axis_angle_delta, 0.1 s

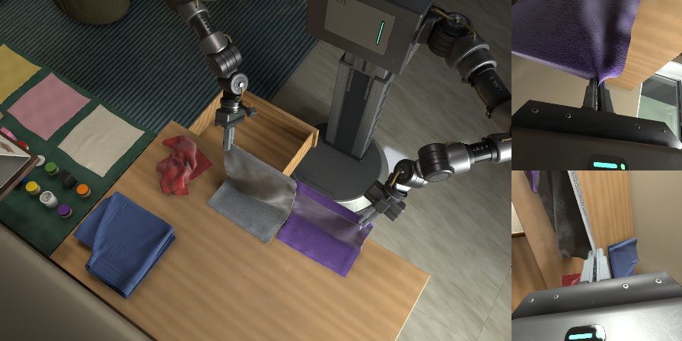R 603 -179 1121, 59 25 -77, 79 -1 61, 3. L 603 306 1119, 58 -25 -77, 15 97 -20, 4. Base. Camera 1197 355 2482, -37 -27 -89, -54 84 -3

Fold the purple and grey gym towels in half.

right position: -2.0 -0.3 -2.1; rotation: 0.17 0.98 0.10 5.1; gripper: 0.0
left position: -2.0 0.3 -2.1; rotation: -0.03 0.99 -0.10 5.0; gripper: 0.3
base: 0.0 0.0 0.0
